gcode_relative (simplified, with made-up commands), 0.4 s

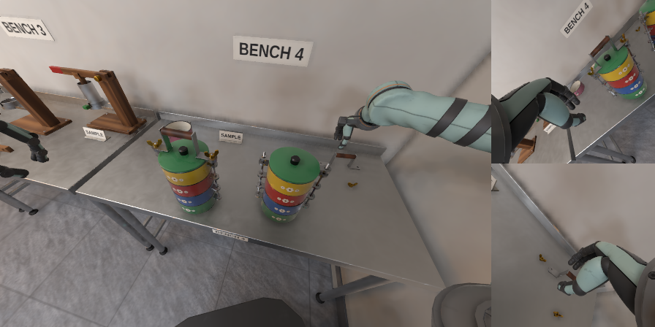R 518 -424 197, 0 -1 -100, 92 -38 0, 36, tips 13 15 105, 18 63 105, 4 64 106. L 414 285 320, 16 -8 -98, -89 42 -18, 18, tips 13 -24 104, 18 -54 105, 4 -54 105. Base. Camera 158 -18 523, 68 -17 -71, -21 -98 3

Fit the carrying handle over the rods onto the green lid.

T1 G91 G1 X31.5 Y-73.4 Z-42.9 A0.5 B0.1 C1.5 S36.1
T2 G91 G1 X0.0 Y0.0 Z0.0 A0.0 B0.0 C0.0 S18.1
